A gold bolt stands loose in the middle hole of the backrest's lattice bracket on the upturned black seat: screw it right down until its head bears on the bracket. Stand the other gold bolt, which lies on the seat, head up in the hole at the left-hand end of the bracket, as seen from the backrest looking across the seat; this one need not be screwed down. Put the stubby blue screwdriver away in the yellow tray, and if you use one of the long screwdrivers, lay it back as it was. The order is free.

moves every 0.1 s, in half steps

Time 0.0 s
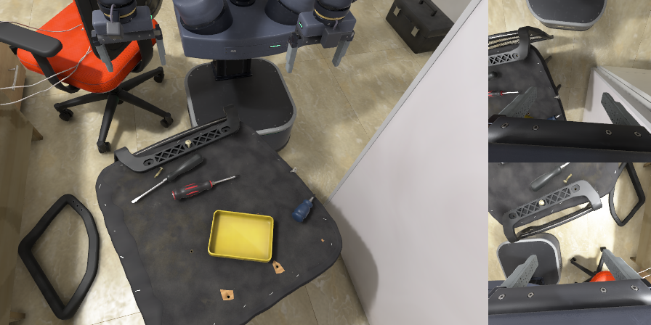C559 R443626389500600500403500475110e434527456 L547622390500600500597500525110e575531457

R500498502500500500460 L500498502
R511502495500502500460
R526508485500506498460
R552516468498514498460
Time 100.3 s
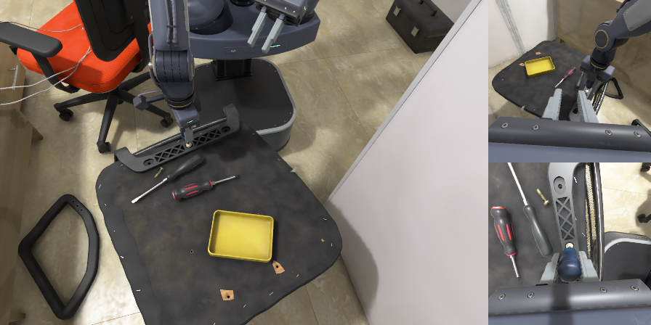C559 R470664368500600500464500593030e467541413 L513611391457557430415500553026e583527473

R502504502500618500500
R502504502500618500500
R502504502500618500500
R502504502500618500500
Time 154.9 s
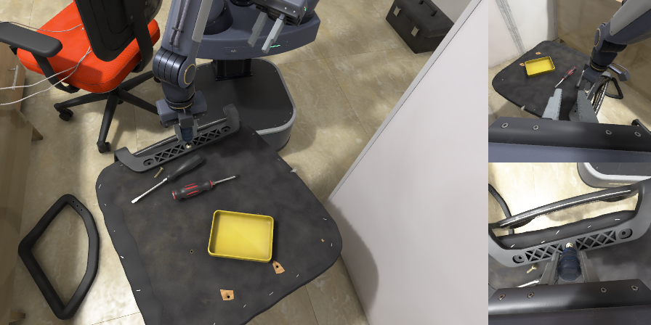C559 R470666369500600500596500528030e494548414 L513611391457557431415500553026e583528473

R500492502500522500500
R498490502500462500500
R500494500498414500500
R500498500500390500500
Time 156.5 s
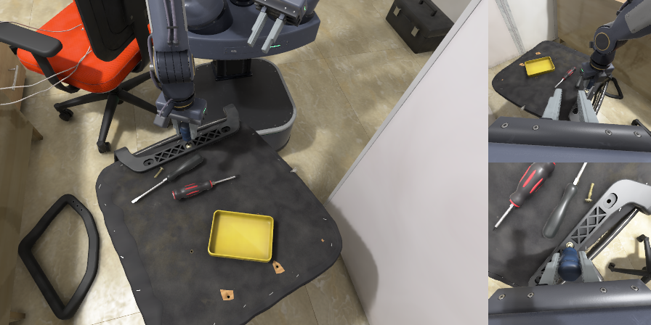C559 R470665368500600500401500515030e461542412 L513611391457557431415500553026e583528473

R502498500500386500500
R502500502500386500500
R500498502500384500500
R500498502500388500500
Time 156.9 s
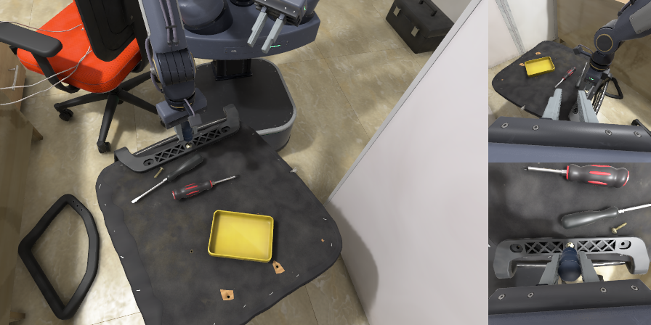C559 R470665368500600500423500436030e453543412 L513611391457557431415500553026e583528473

R502498502500386500500
R502500502500386500500
R500498502500388500500
R500498502500386500500
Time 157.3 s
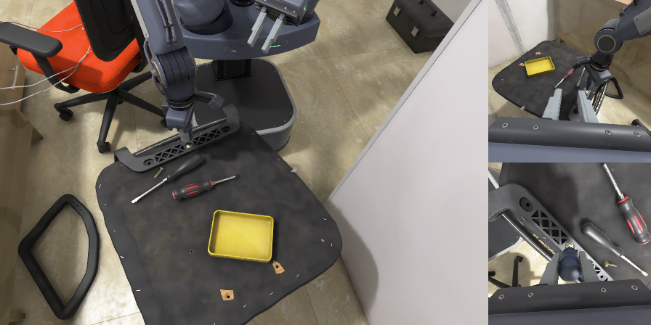C559 R470665369500600500496500400030e445546411 L513611391457557431415500553026e583528473

R500498502498388500500
R500500504498386500500
R500498504500386500500
R500498502500386500500
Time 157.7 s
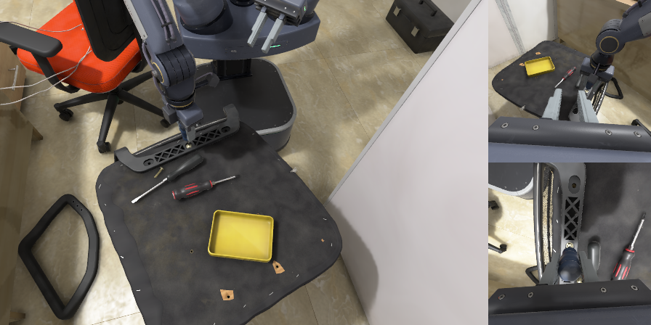C559 R470665369500600500571500430030e438548411 L513611391457557431415500553026e583528473

R500498500500386500500
R500500502500388500500
R500500502500392500500
R500506502500432500500
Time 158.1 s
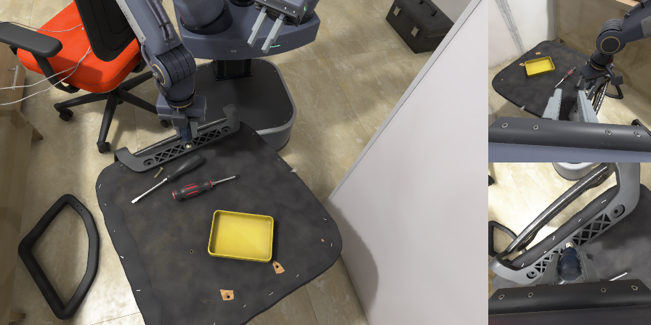C559 R470665369500600500600500505030e432552410 L513611391457557431415500553026e583528473

R502510502498474500500
R500508502
hold
hold
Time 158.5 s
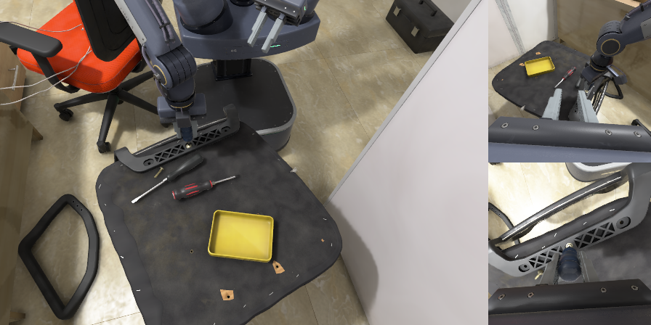C559 R470666369500600499599500517030e431553410 L513611391457557430415500553026e583527473

R500506500500548500500
R502506500500596500500
R502504500500616500500
R500504500500616500500
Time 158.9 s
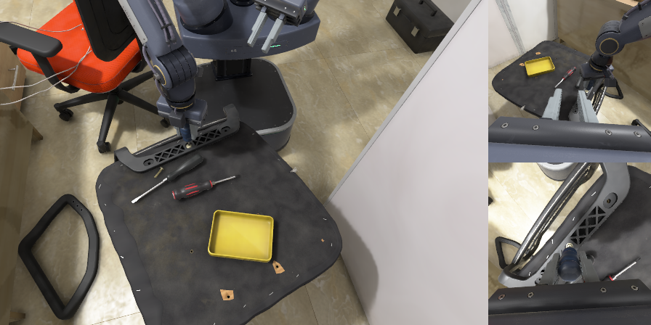C559 R470666369500600500593500464030e435551410 L513611391457557430415500553026e583528472

R500504502500616500500
R500504502500616500500
R500504502500618500500
R500504502500618500500
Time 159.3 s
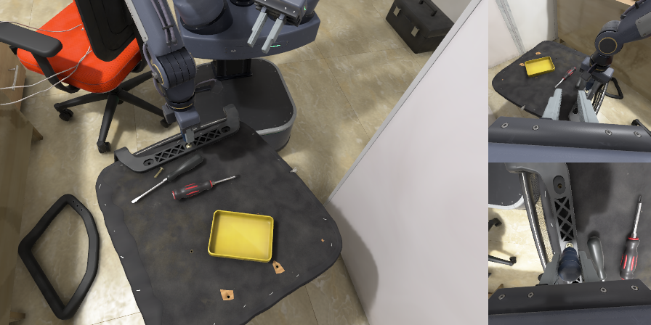C559 R470666369500600500536500407030e442547410 L513611391457557430415500553026e583528473

R500504502500618500500
R500504502500616500500
R500504502500616500500
R500504502502618500500
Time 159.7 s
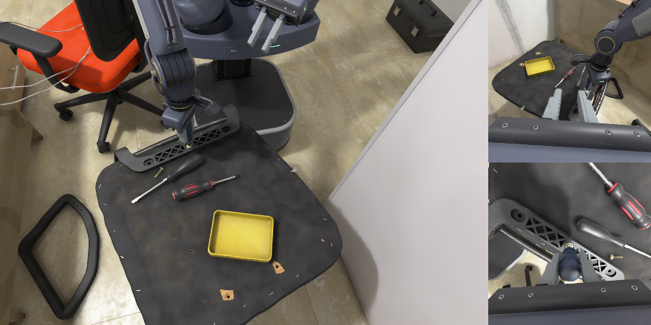C559 R470666368500600499455499411030e449545411 L513611391457557430415500553026e583528473

R500504502502618500500
R500504502500618500500
R500504502500620500500
R500504502500618500500
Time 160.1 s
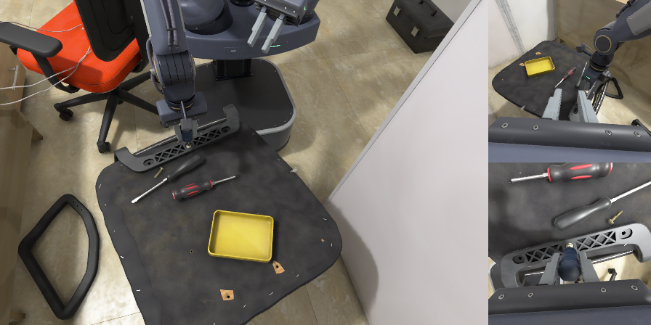C559 R470666368500600500403500474030e457543411 L513611391457557430415500553026e583528473

R500504502500618500500
R500504502500618500500
R500504504500618500500
R500498502500480500500
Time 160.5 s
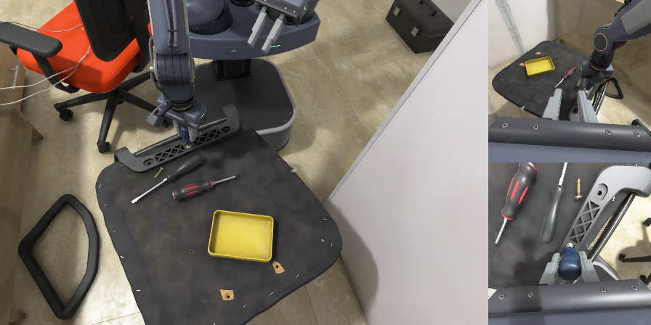C559 R470666368500600500416500554030e466543412 L513611391457557430415500553026e583528473

hold
hold
hold
hold
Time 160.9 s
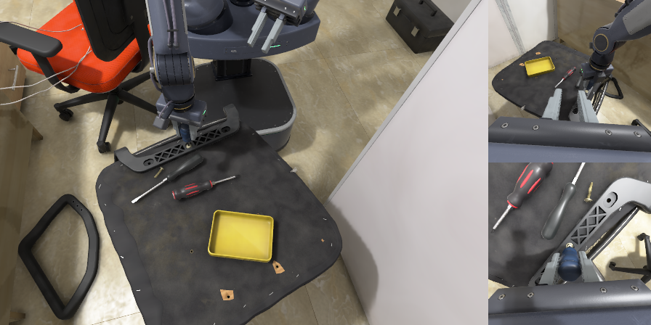C559 R470666368500600500404500527030e463543412 L513611391457557431415500553026e583528473

R500486500
R502472498498500500500
R508458487496494498500
R515454472492482497500
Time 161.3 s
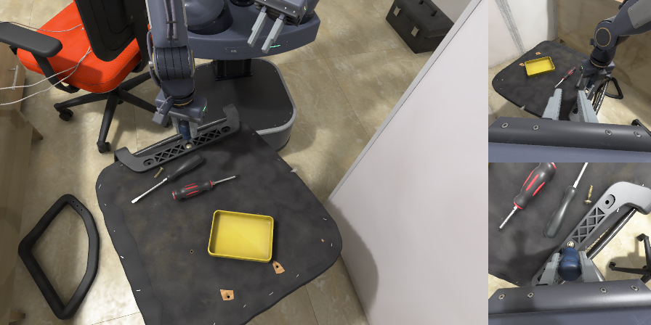C559 R471661367500600499403501525030e462540414 L513611391457557430415500553026e583527473

R536468436481462492500
R556486404471444486500
R562496391468436484500
R564494387466434484500
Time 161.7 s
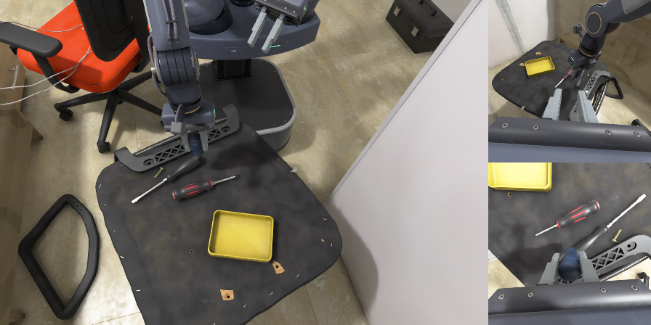C559 R481657349512598484401510488030e457543411 L513611391457557431415500553026e583528473

R566494389466434484500
R568494389466432482500
R567494391466432482500
R567492391464432482500
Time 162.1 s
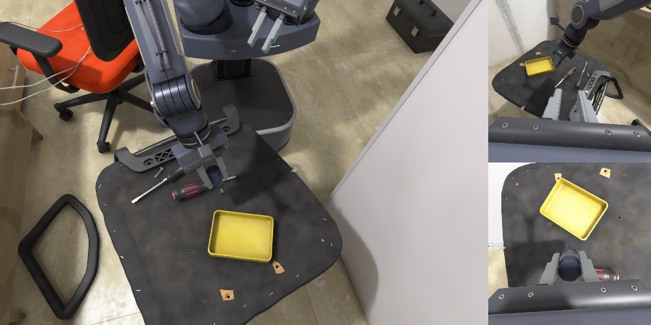C559 R495656326534590473421512440030e448558400 L513611391457557430415500553026e583527473

R569492394464434482500
R565496397466436484500
R556514418473450487500
R545532445483468490500
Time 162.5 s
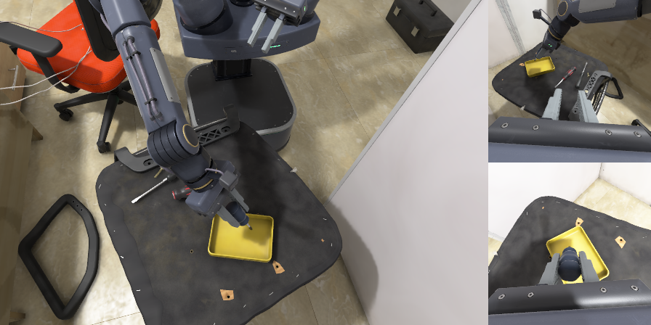C559 R508657305556579474455503411030e446582388 L513611391457558430415500553026e583527473

R532538470491484495500
R522534487
R510518497
hold
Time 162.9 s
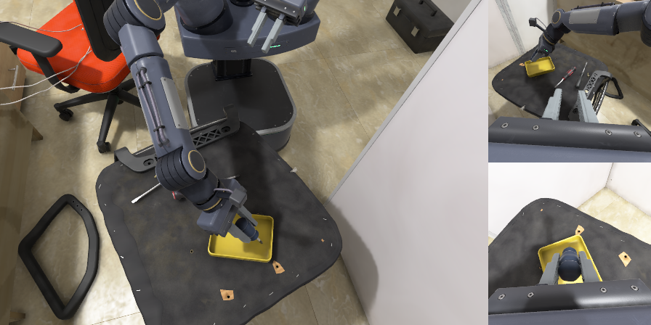C559 R513664301559577475462500408030e451593385 L513611391457557431415500553026e583527473

hold
R500502502500500500509
R500510502
R502520504
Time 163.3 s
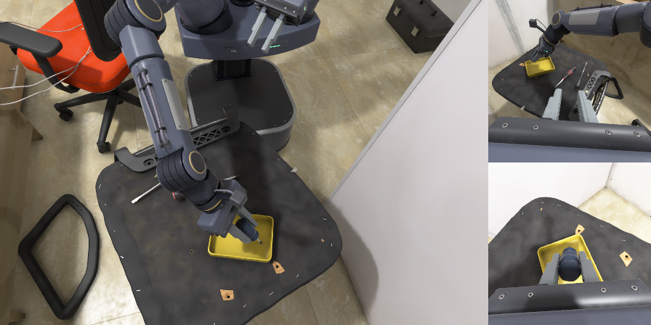C559 R513665301559577475462500408031e451594384 L513611391457557430415500553026e583527473

R501526506
R497528508
R491526507
R487520507
